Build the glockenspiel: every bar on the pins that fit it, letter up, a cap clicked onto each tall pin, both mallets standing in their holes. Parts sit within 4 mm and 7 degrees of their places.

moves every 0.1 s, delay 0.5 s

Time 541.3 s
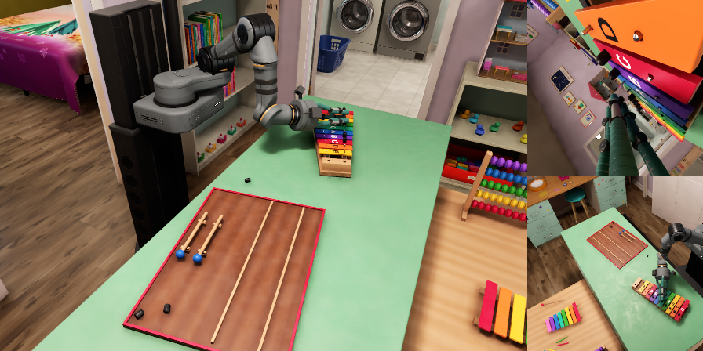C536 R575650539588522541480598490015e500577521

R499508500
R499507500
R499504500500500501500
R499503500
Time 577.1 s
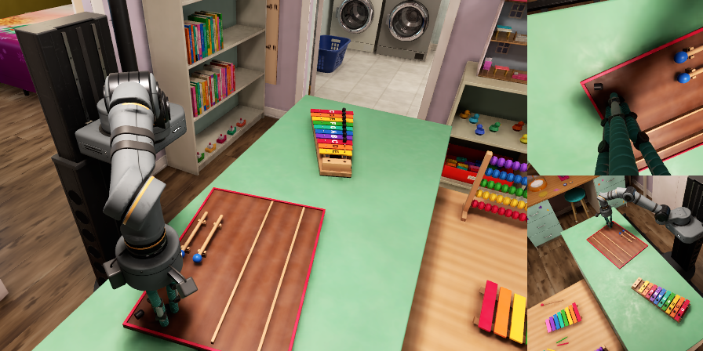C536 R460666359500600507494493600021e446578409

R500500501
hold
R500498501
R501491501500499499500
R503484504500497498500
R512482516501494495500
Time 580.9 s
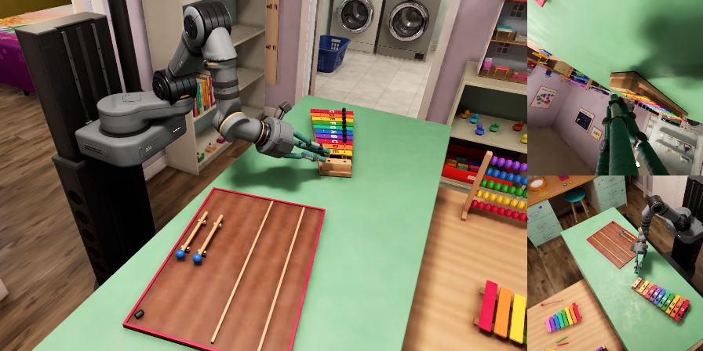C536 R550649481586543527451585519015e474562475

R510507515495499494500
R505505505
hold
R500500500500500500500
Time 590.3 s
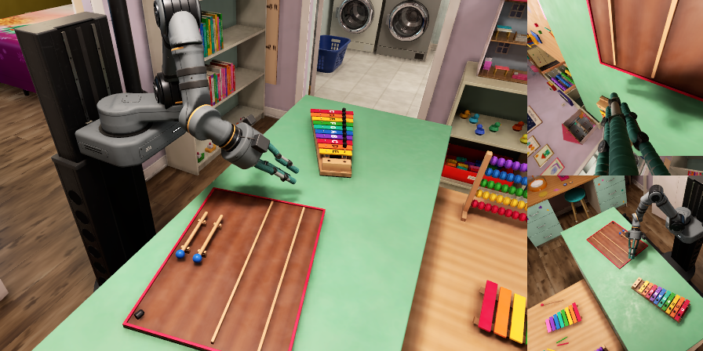C536 R523651452572566521445573459020e459553467

R465503457494496510500
R464503458494496511500
R464502457494496511500
R465502457494495510500
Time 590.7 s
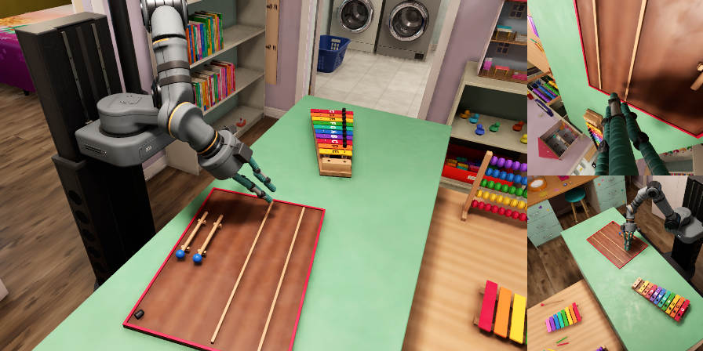C536 R507652434560578518438559449020e453551460

R465503458494495510500e495510479
R465503458495496511500
R465503458495496511500
R464503457495495510500
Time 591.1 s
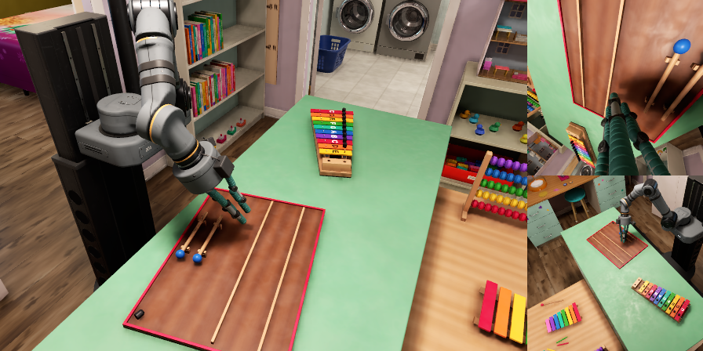C536 R491654416546588514433545441020e449552451

R464503457495495510500
R465503458495495511500
R465503458495495511500
R466503459495495510500
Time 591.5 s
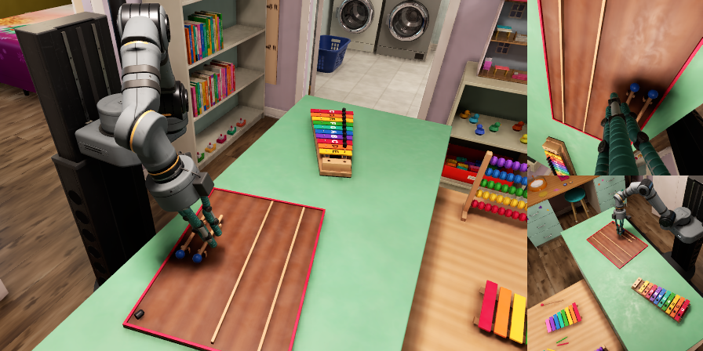C536 R476654397531595510432529433020e446556442

R467504461496496510500
R474506469497497508500
R484509480497497506500
R493508490
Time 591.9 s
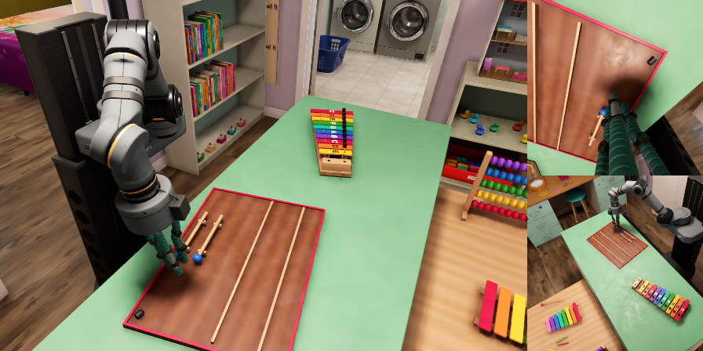C536 R460656379515599506434514426020e443560430

R498503497
hold
R500500500
hold
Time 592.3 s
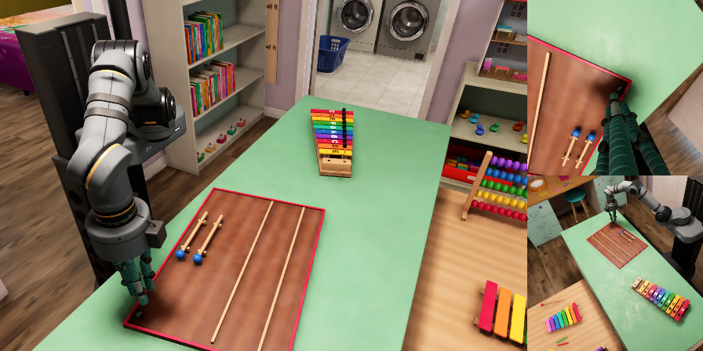C536 R448658364502600502438503422020e440567419

hold
hold
hold
R501501500
R502503500500501501500
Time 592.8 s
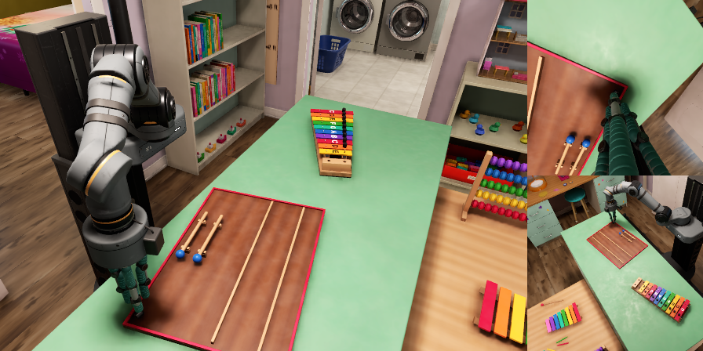C536 R447659362500600500438500421020e440568417

R504504500
R504504499500501500500
R504504499
R503504499500501500500
R503505500
R502505500
R500505500
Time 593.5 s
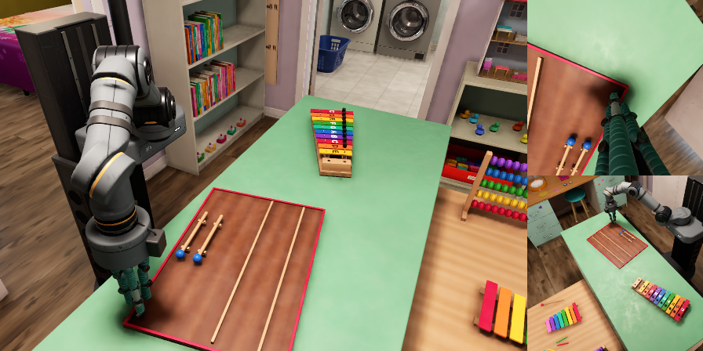C536 R447661362499600501438500422020e441569417

R500505500
R500505500
R500505500
R500504500
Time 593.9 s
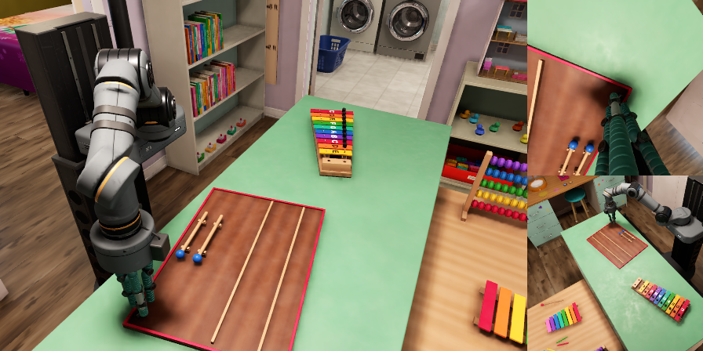C536 R449662362499600501437500423020e442570416

R500502500
hold
hold
R500501499500500500488
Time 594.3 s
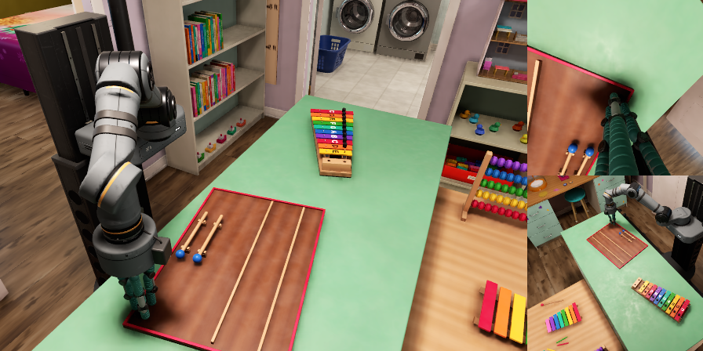C536 R449665362499600501437500423020e442571416

R499501499
hold
R500499500
R502491502500501499500
R505483506501501498500
